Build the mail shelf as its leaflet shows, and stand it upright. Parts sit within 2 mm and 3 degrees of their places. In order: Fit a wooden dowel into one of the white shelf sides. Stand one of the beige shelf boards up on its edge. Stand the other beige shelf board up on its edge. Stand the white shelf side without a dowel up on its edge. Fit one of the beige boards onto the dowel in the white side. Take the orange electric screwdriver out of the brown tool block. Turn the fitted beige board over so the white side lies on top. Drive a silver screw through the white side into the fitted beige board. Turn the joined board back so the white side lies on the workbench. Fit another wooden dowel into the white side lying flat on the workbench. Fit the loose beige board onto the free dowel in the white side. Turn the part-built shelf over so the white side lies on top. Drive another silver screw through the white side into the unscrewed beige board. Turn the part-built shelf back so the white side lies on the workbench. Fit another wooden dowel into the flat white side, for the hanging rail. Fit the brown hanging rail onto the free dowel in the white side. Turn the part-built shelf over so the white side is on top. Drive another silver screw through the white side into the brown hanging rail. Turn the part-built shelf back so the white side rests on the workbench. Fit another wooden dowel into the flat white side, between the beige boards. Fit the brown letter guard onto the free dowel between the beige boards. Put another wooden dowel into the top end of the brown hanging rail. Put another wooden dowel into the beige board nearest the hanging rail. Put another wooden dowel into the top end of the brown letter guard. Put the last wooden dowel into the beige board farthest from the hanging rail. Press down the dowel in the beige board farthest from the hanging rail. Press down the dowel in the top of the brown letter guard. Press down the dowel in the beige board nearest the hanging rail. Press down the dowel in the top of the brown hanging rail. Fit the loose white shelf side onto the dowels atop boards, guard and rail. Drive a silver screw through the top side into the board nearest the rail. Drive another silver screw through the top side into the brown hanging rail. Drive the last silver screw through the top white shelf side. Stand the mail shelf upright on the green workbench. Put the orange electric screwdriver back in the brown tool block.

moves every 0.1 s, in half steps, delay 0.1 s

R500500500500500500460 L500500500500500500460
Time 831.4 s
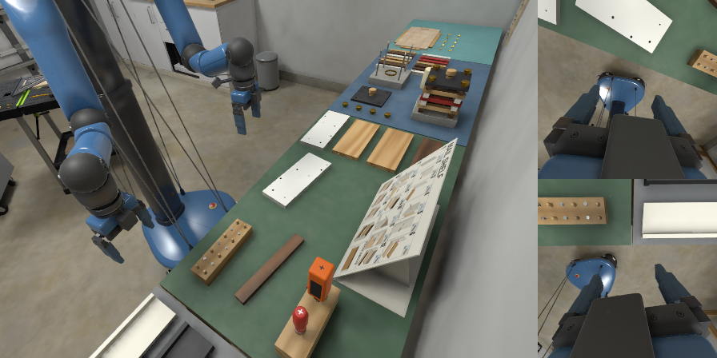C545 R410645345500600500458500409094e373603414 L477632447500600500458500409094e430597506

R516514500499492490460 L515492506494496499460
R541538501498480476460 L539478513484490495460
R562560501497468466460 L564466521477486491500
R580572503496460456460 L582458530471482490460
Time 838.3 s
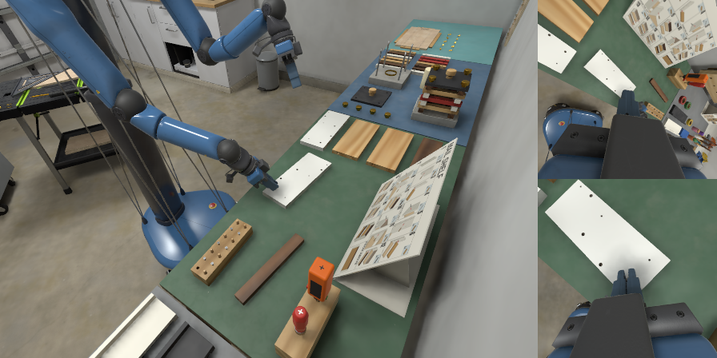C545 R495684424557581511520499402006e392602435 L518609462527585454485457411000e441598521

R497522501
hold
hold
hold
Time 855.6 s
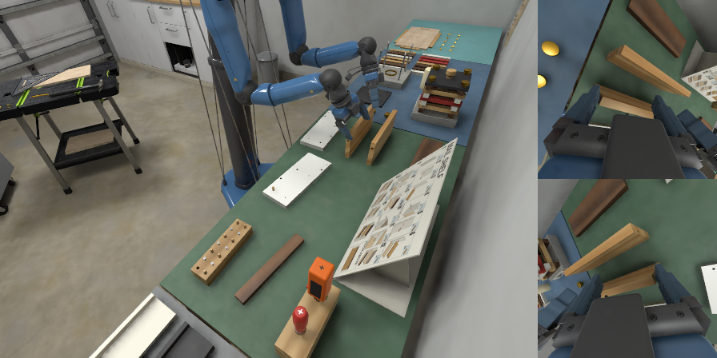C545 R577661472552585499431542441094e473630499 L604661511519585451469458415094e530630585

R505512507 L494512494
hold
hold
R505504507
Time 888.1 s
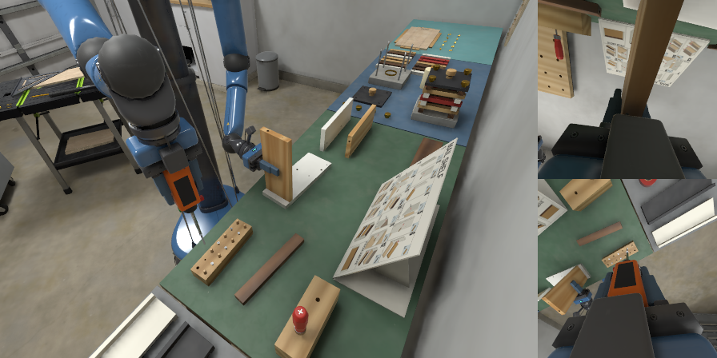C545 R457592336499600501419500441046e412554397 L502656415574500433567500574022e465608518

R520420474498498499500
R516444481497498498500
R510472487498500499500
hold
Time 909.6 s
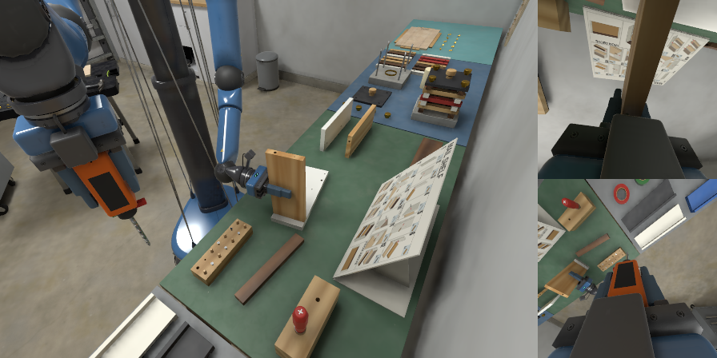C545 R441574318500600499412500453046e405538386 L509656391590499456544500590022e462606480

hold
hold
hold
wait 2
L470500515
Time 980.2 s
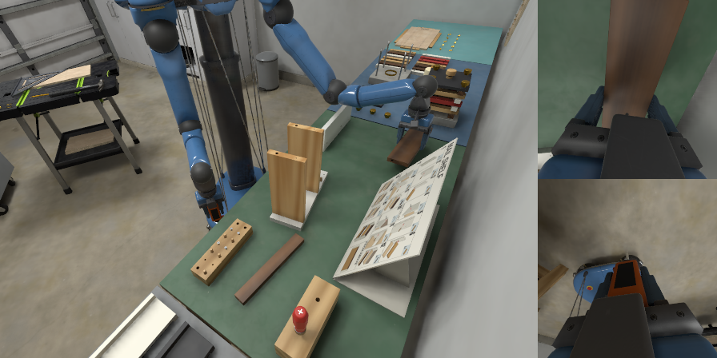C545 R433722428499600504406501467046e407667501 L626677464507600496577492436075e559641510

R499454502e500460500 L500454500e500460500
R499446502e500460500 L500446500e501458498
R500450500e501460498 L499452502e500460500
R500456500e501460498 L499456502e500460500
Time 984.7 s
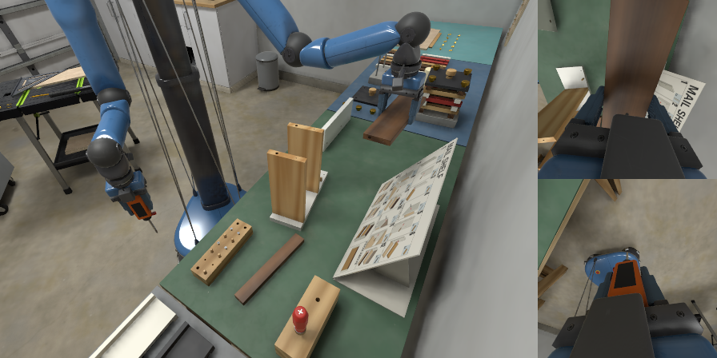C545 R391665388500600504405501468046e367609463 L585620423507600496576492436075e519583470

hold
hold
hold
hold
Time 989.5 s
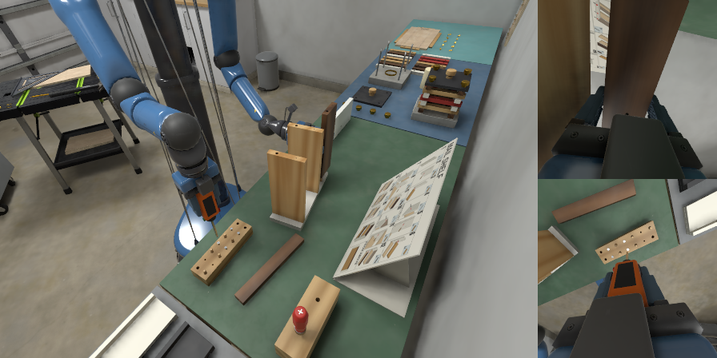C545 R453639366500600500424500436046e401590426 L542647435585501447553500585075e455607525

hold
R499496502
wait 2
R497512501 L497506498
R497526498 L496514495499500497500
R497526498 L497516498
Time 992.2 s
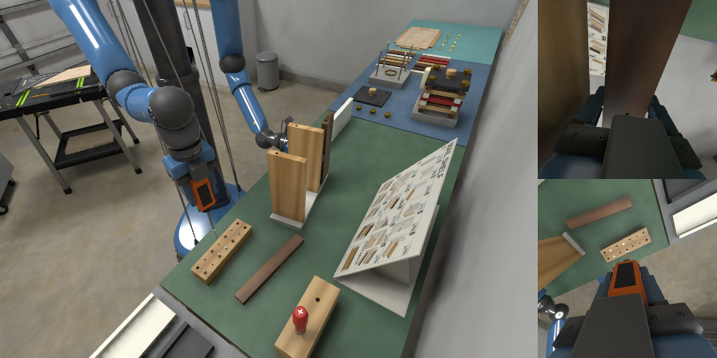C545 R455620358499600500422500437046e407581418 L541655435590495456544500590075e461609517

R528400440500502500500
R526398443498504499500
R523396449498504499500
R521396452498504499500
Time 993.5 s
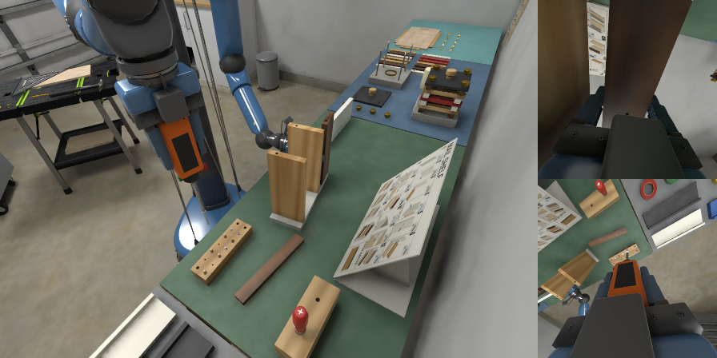C545 R463573335501600499419500441046e418538397 L541655435590495456544500590075e461609517

L499522502503500506500
L499514502502500504500
L500506500502500501500
L498500499500500500511
L497498501
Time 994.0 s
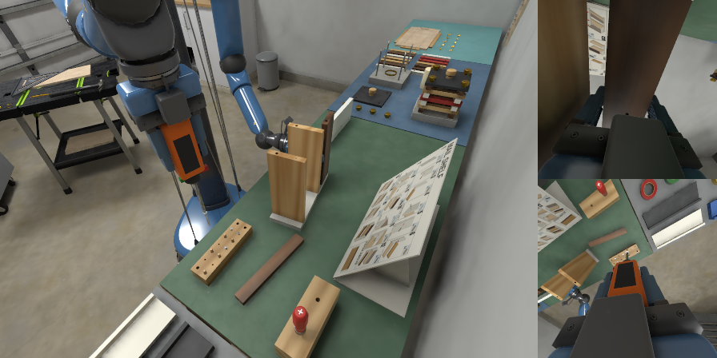C545 R464573335501600499419500441046e418538397 L541655435590495456544500590075e461609517

hold
hold
hold
hold
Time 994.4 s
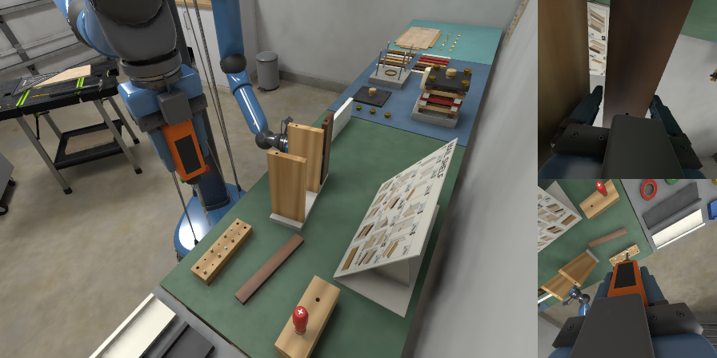C545 R464573335500600499419500441046e418538397 L541655435590495456544500590086e461609517

hold
hold
L502500501
L496500502
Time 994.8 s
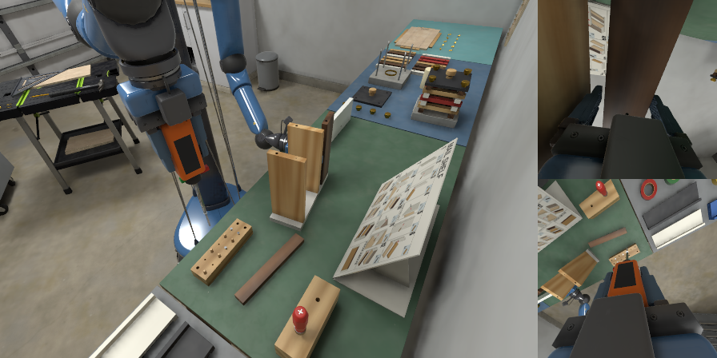C545 R464573335500600499419500441046e418538397 L541655435590495456544500590086e461609517

L474502513
L450504526500502500500
L431506539501506498500
L421508544505510496460
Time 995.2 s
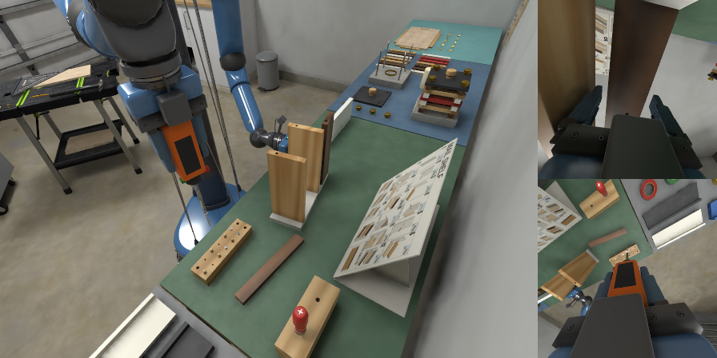C545 R464574335500600499419500441046e418538397 L534656438589495455545500589086e461608522

L412508532506516497460
L409506509505518496460
L427498471502504501500
L446492441498488508500
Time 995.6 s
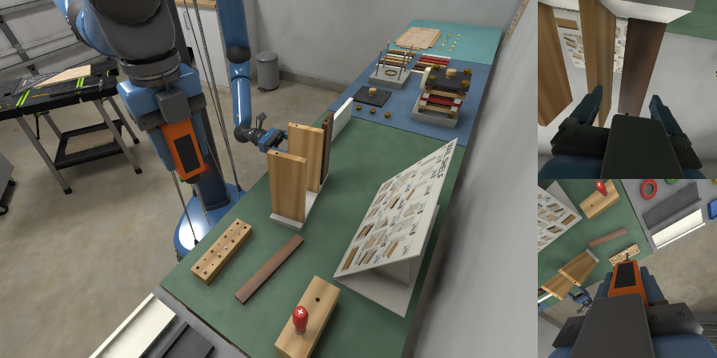C545 R464573335501600499419500441046e418538397 L515657443584495446553495584077e466605533

L459492439497484510474
L467494458498488508500
L482494480500494504500
hold
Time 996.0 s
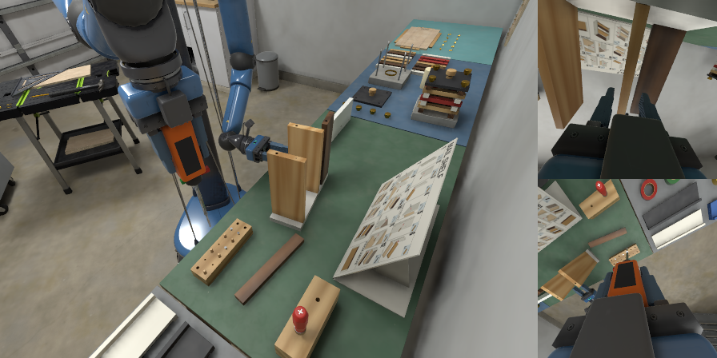C545 R464574334500600499419500441046e418538397 L506656432589500455545500589044e470608522

R500494507500500500500
hold
hold
hold
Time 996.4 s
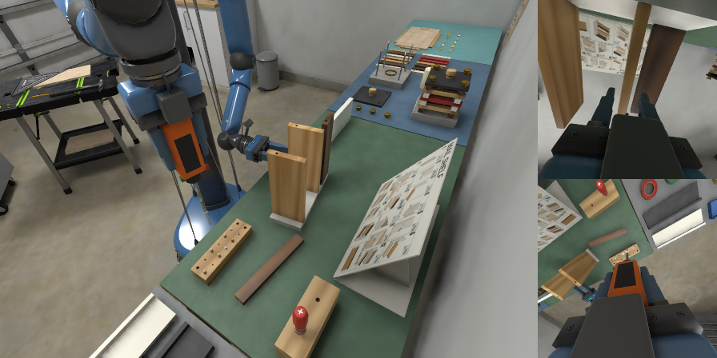C545 R464573335500600499419500441046e418537397 L506655432589500455545500589044e470608521

hold
hold
R499496502
hold
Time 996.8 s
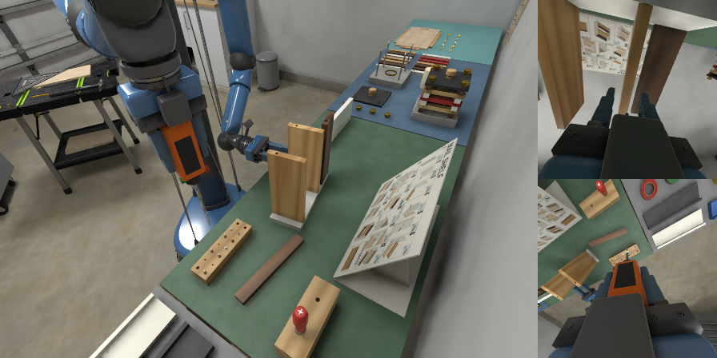C545 R464574335500600499419500441046e418537397 L506655432589500455545500589044e470608521

hold
hold
L527498486
L554496471498498499500
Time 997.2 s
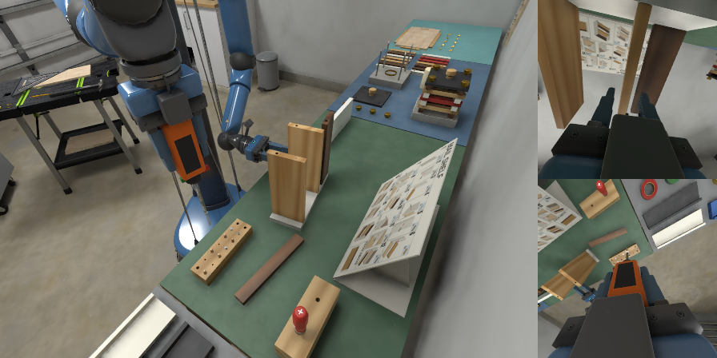C545 R464573335500600499419500441046e418537397 L506655432589500455545500589044e470608521

L568498468
L570500467
L557498473
L538500483
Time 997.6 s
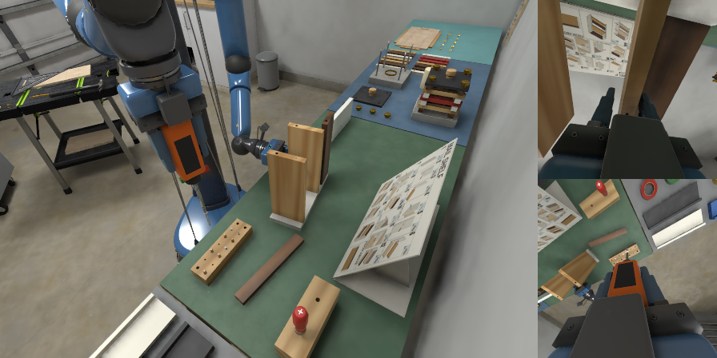C545 R464574335500600499419500441046e418537397 L522655424590499456544500590044e466609516

L518500492
hold
hold
L497498501500500500460
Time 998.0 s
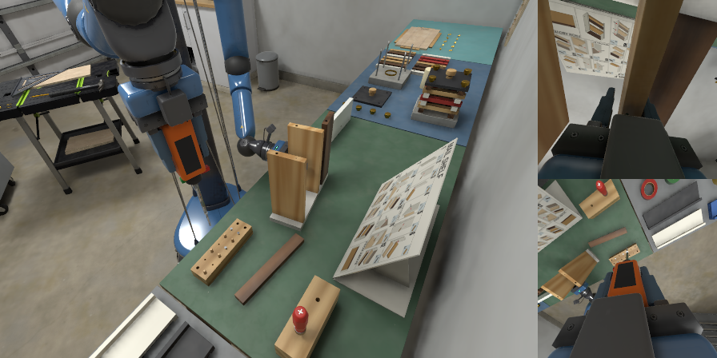C545 R464574335500600499419500441046e418537397 L525655422590499456544500590044e466609513

L499498502500500500460
L499500502500500500460
L500500500500500500463
hold
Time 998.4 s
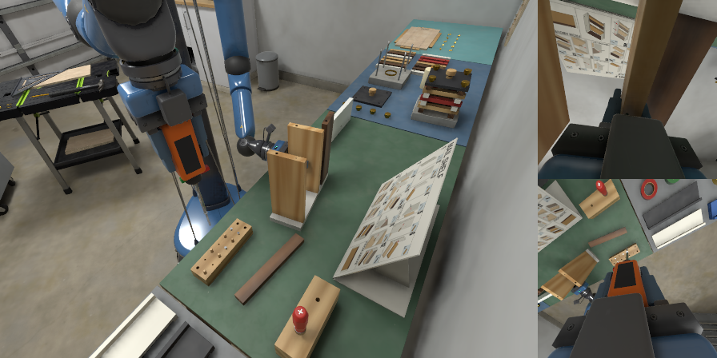C545 R464573335500600499419500441046e418537397 L525655422590499456544500590022e466609513

hold
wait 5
L499474502493500505500
L499450502480500511500
L498440499459500518500
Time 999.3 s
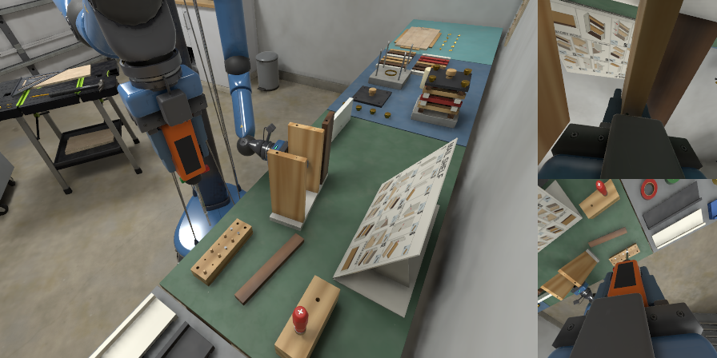C545 R464574335500600499419500441046e418537397 L525654423590501456544502590022e465609515

L498446503446498522500
L498456503443498522500
L496466502445498523500
L496482502444500525500
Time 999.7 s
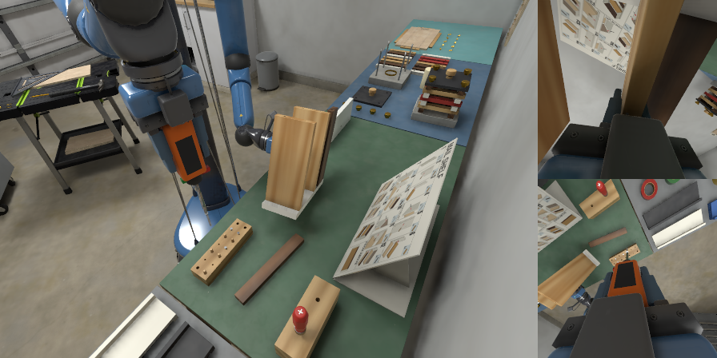C545 R464574335500600499419500441046e418537397 L525644423590501456541535584022e465608520

L498494503443500527500
L500500504444498525500
L498502503444498525500
L496502502443500527500
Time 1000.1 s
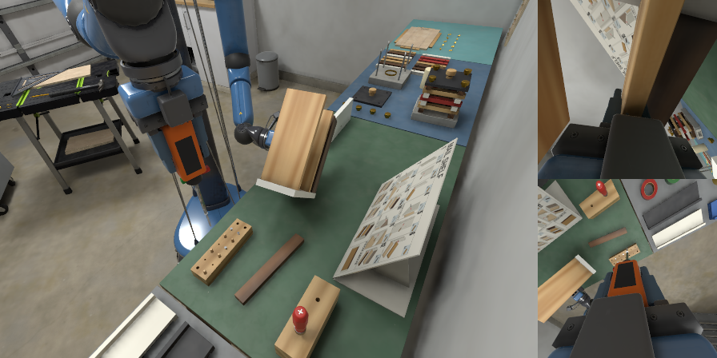C545 R464574335500600499419500441046e418537397 L525643423590500456527578557022e465608521

L496502502443500527500
L497502505443498527500
L497500505443498527500
L498498503443500527500
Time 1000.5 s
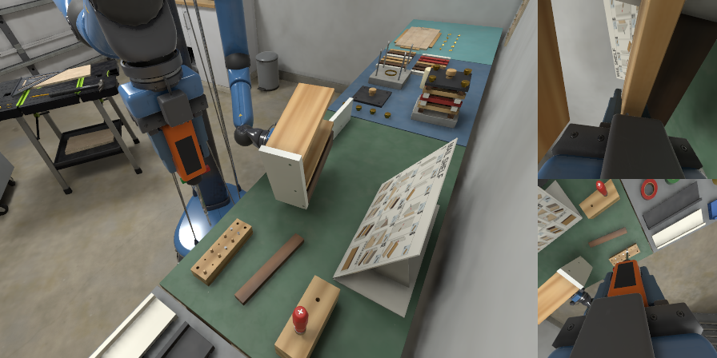C545 R464574335500600499419500441046e418537397 L525645423590501457508598518022e465608520

R501496505500498500500 L498498503444500525500
R521498524500494500500 L498496503444500525500
R544498544502490501500 L496494502444500525500
R563498562502486501500 L498494503443498527500
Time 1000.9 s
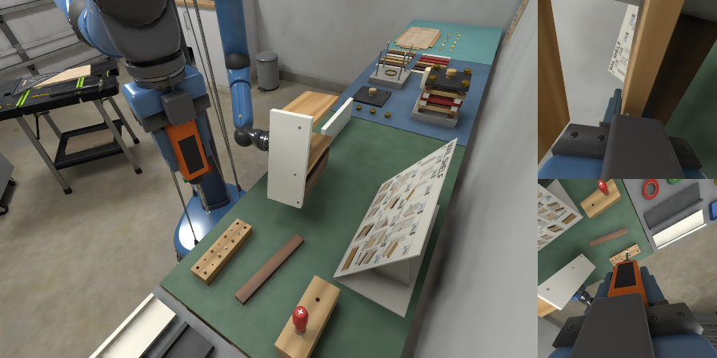C545 R466574336500600499421500439046e419538398 L524645423590501456487596476022e465608520

R575498574502482501500 L499494506443498527500
R577500582502480501500 L498492503444500525500
R576498584502480501500 L498494503445500526500
R572498584500480500500 L496502502445500526500
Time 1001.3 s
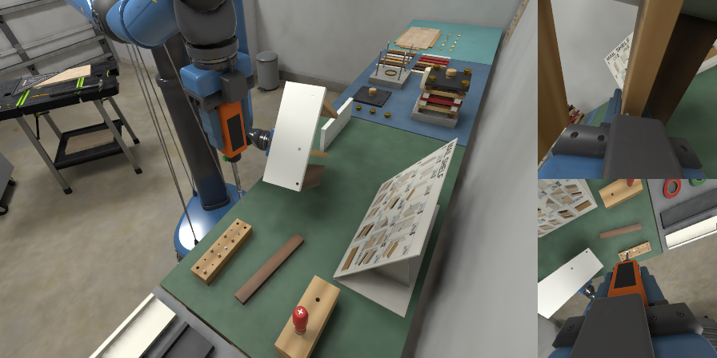C545 R482575351499600501429500429046e428537406 L524645424590501457469572438022e465608521

R569496584500482500500 L495510504446498524500
R568496586501482498500 L496518502447498523500
R566494589499480497500 L496526502447500523500
R563496590499480497500 L498534503456500520500
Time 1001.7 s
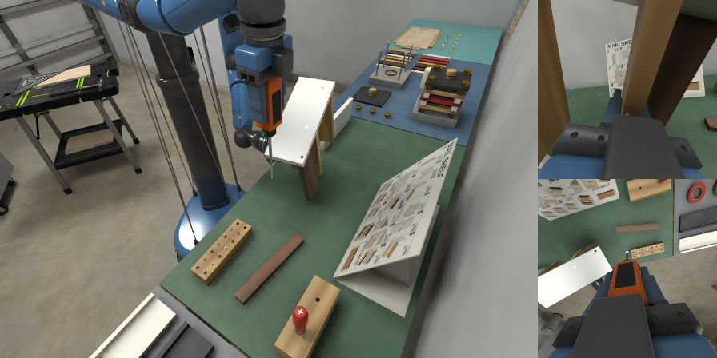C545 R499575370499600501440500420046e437536416 L524648424590501457459531414022e465608519

R560496591499482497500 L498538503465500517500
R558494592499482497500 L499534502481500509500
R550496589499482497500 L497530501495500501500
R537498572499486497500 L497514501
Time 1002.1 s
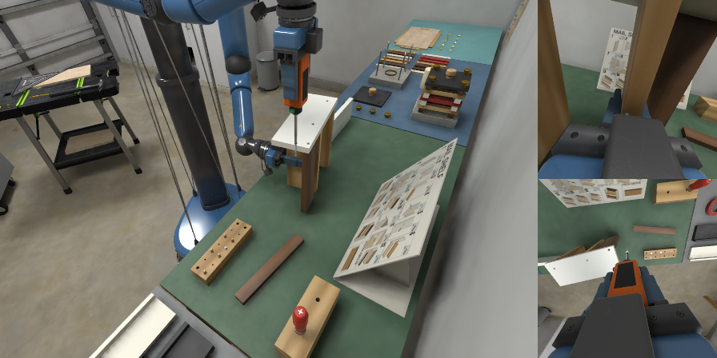C545 R513575390500600500453500412046e444535427 L524657425590502457457499410022e466609514

R524498551499490497500
R511496525
hold
R497496501
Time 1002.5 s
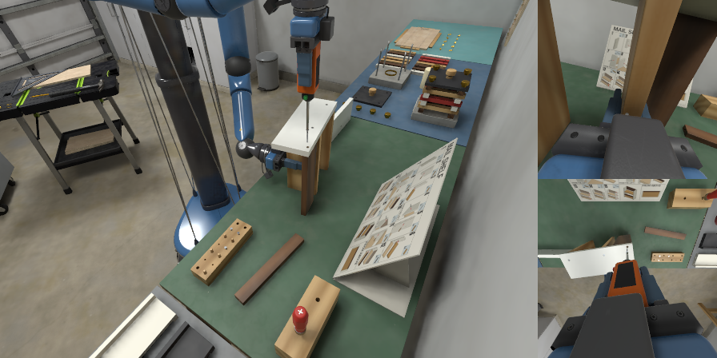C545 R520575401502600500460500408046e447535433 L524660424590501457457500410022e466609512

hold
R497498501
R497502501
R498504499
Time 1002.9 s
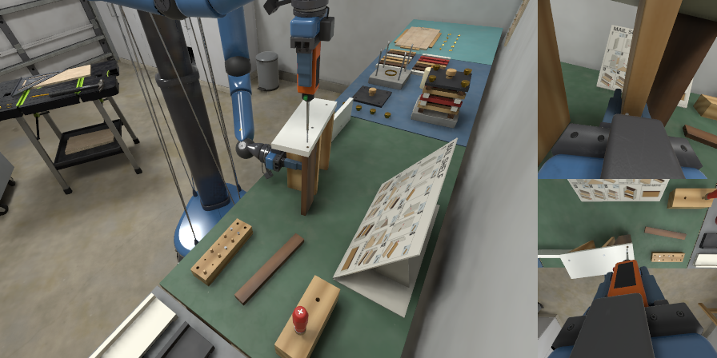C545 R520575401502600500460501408046e447535433 L524660424590501457457500410022e466609512

R498506499
R498506499
R500508500
R500506500
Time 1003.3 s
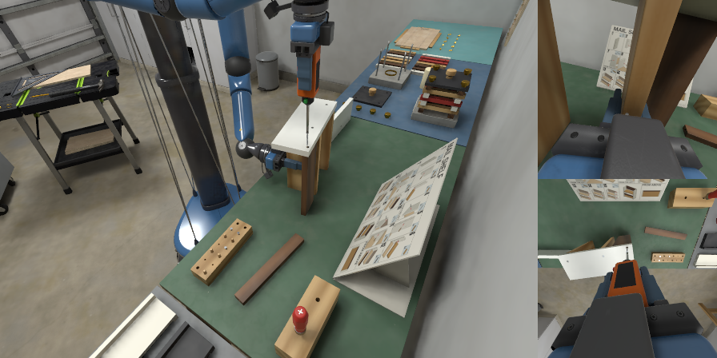C545 R520578401501600500460500408046e447536433 L524660424590501457457500410022e466609512

R499506502
R496508502
R496508502
R499506502
